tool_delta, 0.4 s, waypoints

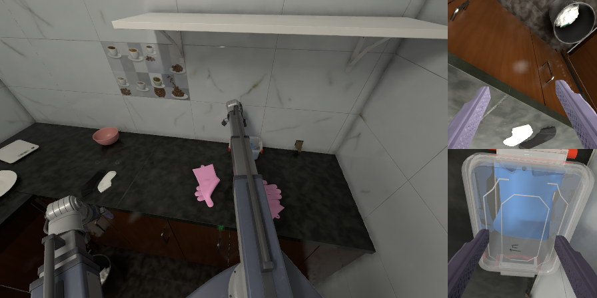R 125 694 846, 32 95 -3, 8 0 100, 80. L -499 692 323, -20 94 28, -81 0 -58, 80. Camera 811, 0 68 74, 100 0 0

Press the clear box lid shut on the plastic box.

R485500504500499500500 L500500500
